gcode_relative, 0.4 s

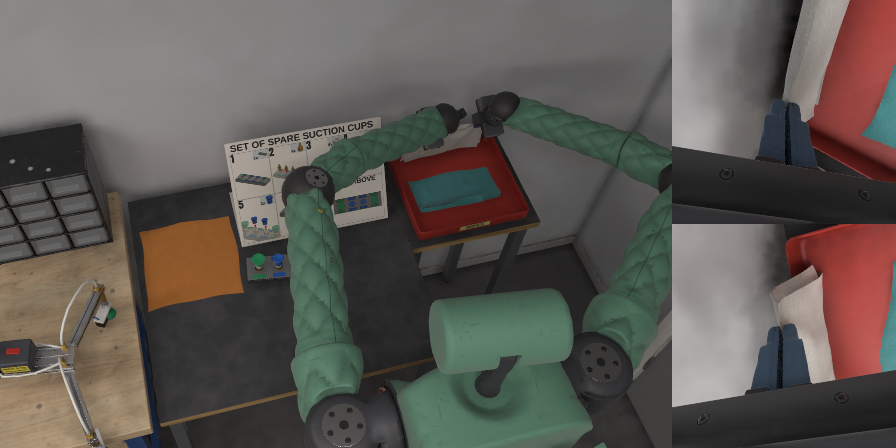R 972 -432 982, 53 0 -85, -85 0 -53, 2. L 972 -256 980, 53 0 -85, -85 1 -53, 2. Base. Camera -329 409 2602, 54 -18 -82, -26 -96 4

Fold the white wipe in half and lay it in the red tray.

T1 G91 G1 X-0.4 Y0.5 Z0.0 A0.0 B0.0 C0.0 S0.0
T2 G91 G1 X-0.5 Y0.7 Z-0.1 A0.0 B0.0 C0.0 S0.8
